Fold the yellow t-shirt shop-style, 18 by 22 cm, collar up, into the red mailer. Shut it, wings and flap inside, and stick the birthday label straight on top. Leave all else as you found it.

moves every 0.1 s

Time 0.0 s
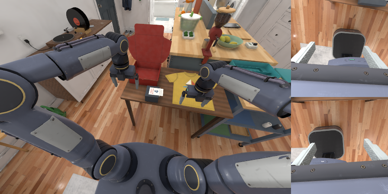C553 R565616328500600500599500485110e579532253 L473598347500600500599500486110e429532278

R499500499 L499501499
B502498500
B507491499
L499501499 B515482498
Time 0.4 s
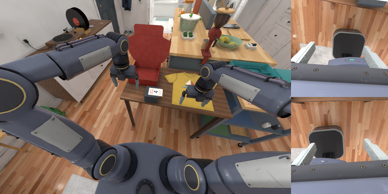C553 R565616328500600500599500485110e579532253 L474598347500600500599500485110e429532278

B522473496
R500502500 B528465495
B532460496
B537455495
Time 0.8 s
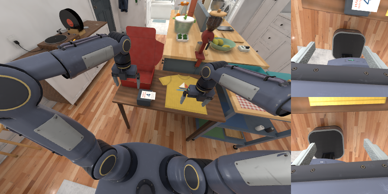C552 R568615330500600500599500485110e581532256 L477598349500600500599500485110e432532282

B540451493
B543448493
B543448493
B541451494
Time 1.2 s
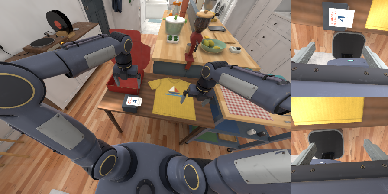C553 R568616331500600500599500485110e580532256 L477599349500600500599500485110e431532282

B539453494
B534459495
B529464495
B523472496
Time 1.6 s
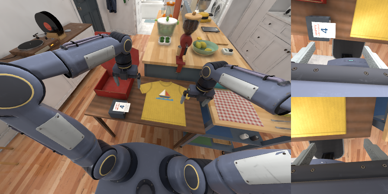C553 R568616330500600500599500485110e580532256 L477599349500600500599500485110e432532282

B516480497
B509489499
hold
hold
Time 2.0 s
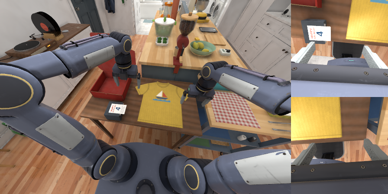C553 R568616330500600500599500485110e583532257 L477598349500600500599500485110e434532284

hold
hold
hold
hold
hold
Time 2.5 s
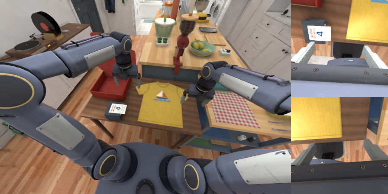C553 R568616331500600500599500485110e583532258 L477599349500600500599500485110e434532284

R497500505501500500500 L502502497
R493501512502500500495 L505505495500500500494
R489503520503500499500 L508509492
R486504526504500499489 L510512490500500500487
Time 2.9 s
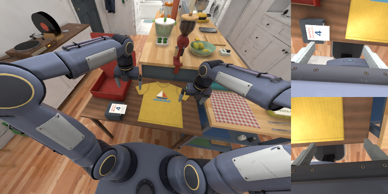C553 R566617336500600502599500485107e582533262 L479601348500600500599500485110e434532284

R482505532505500499500 L513516487
R479507538506500499494 L515519486500501500480
R478510542507500499500 L516521485
R478511543508500499495 L516522486500500499493
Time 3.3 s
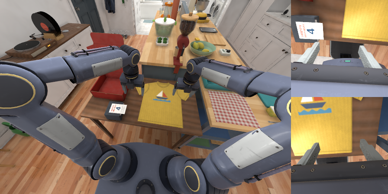C553 R557620352502599510599500485093e579535276 L485609342499600500599500485090e436532285

R478512544508500499500 L516524486
R477513543507500500494 L515524487500500500493
R478515543507500499500 L514524488
R479515541508501499494 L513524489501501500494
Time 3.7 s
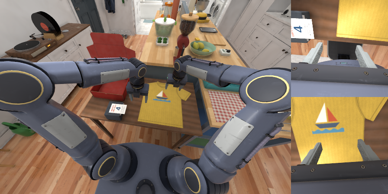C553 R548626370503598520599500485082e573540291 L492620337500600500599500485076e439532287

R479516542508501499500 L513525489
R480516541508500499494 L512525491500500499497
R480517541508500499500 L512526492
R480517540507500499496 L511526493500500500496
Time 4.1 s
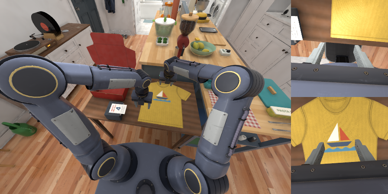C553 R539634389505595530599500484070e564548304 L497631333500600500599500485067e443533292

R481518539507500499500 L510526493
R481521539506500499496 L510528493500500500497
R482522537505500499500 L509528493
R483524537506500500496 L509528494500500499497
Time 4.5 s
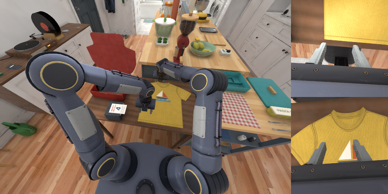C553 R530643406506593537599500484062e555560316 L501643331500600500599500484060e450535299

R484526535506500500500 L508528495
R485526533505500499497 L508526496
R486523529505500499500 L507524496
R489519523504500499500 L504520498501500500497
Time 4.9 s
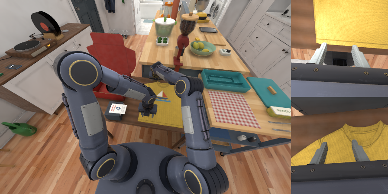C553 R523654420507590544599500484055e546576325 L505655329500600500599500484057e458538305

R493513516503500500500 L503514498
R495510511502500500500 L503509498
R498504506 L501504499
hold
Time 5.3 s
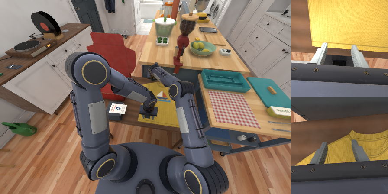C553 R521659426507589546599500484055e543585328 L506660329500600500599500484054e462540307

R500499499
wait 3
L501499499
R500498498
hold
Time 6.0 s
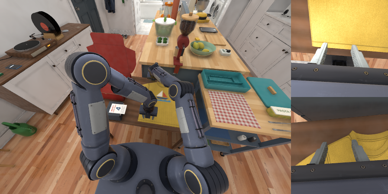C553 R521659426507588546599500484055e543585328 L506660329500600500599500484054e462540307

hold
hold
R501505499 L500505498
R501510499 L500510497
